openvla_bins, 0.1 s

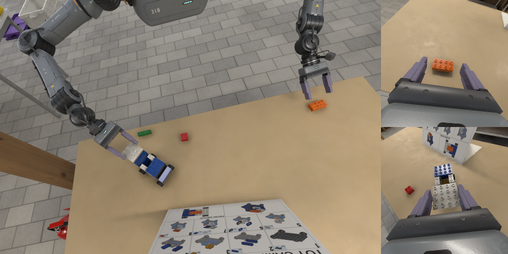R -239 88 746, 78 60 16, -54 78 -32, 63. L 541 -142 810, 31 94 11, -95 31 0, 82. Camera 785, -15 -47 -87

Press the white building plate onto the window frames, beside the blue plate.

128 128 128 128 128 128 143 128 128 128 128 128 128 221
